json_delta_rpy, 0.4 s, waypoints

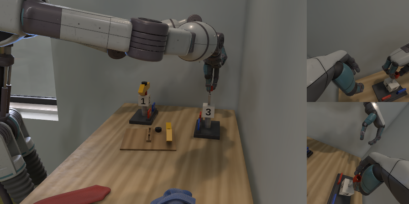R 836 79 228, -2 2 -100, 60 80 0, 22, tips 21 38 152, 33 80 155, 9 80 154. L 915 254 309, -14 -34 -93, -92 38 0, 41, tips 21 -28 153, 30 -88 154, 6 -89 154. Base. Camera 337 -1180 549, 17 94 -29, 98 -18 0

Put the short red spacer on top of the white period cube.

{"right": {"position": {"x": -0.1, "y": -0.2, "z": -36.0}, "rotation": {"roll": 0.3, "pitch": 0.0, "yaw": 0.2}, "grip": 0.07, "thumb": {"thumb_x": 1.1, "thumb_y": 6.0, "thumb_z": -1.1}, "index": {"index_x": -0.6, "index_y": -4.2, "index_z": -1.1}, "middle": {"middle_x": -0.1, "middle_y": -2.2, "middle_z": -0.7}}, "left": {"position": {"x": -0.4, "y": -0.1, "z": 0.7}, "rotation": {"roll": 0.2, "pitch": 0.1, "yaw": 0.3}, "thumb": {"thumb_x": 0.1, "thumb_y": -0.1, "thumb_z": 0.2}}, "base": {"forward": -0.2, "left": 0.0, "turn_left": 0.0}}
